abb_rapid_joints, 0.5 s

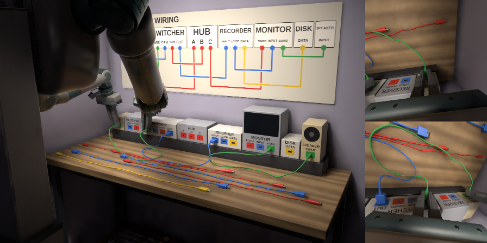R joints 45 -15 -33 51 18 -73 43, 731 150 85, 28 28 -92, 10 94 32, 10. L joints 40 21 -19 68 27 -87 2, 751 342 85, 26 -2 -97, 11 99 0, 10. Torso joints 923. Base. Camera -599 -723 515, 86 44 -24, 45 -89 -3
T_ROB_R: MoveAbsJ [45.0,-14.9,-33.2,51.1,17.6,-73.3,43.5], vmax, fine, tool0;
T_ROB_R: g_MoveTo 10.2;
T_ROB_L: MoveAbsJ [39.5,20.7,-18.9,67.6,27.4,-86.7,2.3], vmax, fine, tool0;
T_ROB_L: g_MoveTo 10.2;
Set_torso [922.9];
Set_base [0.0,0.0,0.0];

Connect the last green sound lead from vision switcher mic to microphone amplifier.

T_ROB_R: MoveAbsJ [44.7,-14.9,-33.3,51.3,16.9,-72.5,43.8], vmax, fine, tool0;
T_ROB_R: g_MoveTo 0.0;
T_ROB_L: MoveAbsJ [39.2,20.8,-18.7,68.0,27.3,-85.9,2.4], vmax, fine, tool0;
T_ROB_L: g_MoveTo 0.0;
Set_base [0.4,0.1,-0.1];
